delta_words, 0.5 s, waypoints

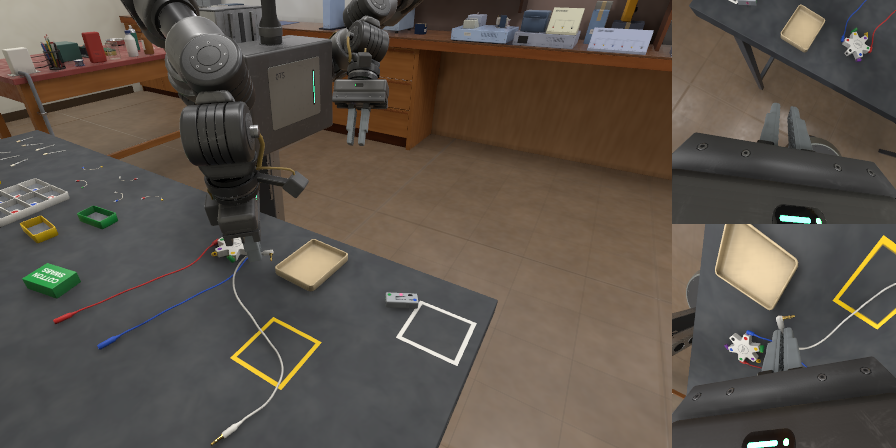R -130 364 489, 5 98 19, 16 18 -97, 3. L 41 291 785, -11 82 -57, -96 6 27, 13. Camera 440, 0 54 84, 100 0 0

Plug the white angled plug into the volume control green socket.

R right 44 up 19 away 78 tipaway 7 cw 10 tipleft 1 close 3 L left 27 down 10 near 50 tipnear 9 ccw 37 tipleft 37
